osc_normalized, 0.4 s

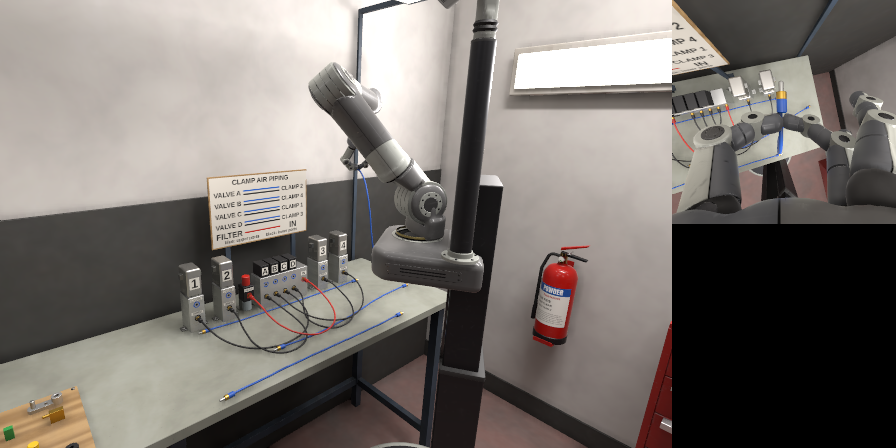R 349 -400 523, 20 -40 -89, -75 -65 12, 0, tips 0 -13 159, 30 94 177, 0 7 164, -30 94 177. Base. Camera -36 1106 720, 29 -92 -27, -95 -30 2

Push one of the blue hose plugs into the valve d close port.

[0.236, 0.415, -0.421, 0.013, 0.029, 0.212, 1.00, 0.000, -0.005, 0.007, 0.000, 0.000, 0.000, 0.000, 0.005, 0.005, 0.000, 0.000, 0.000, 0.000, 0.000, 0.000]
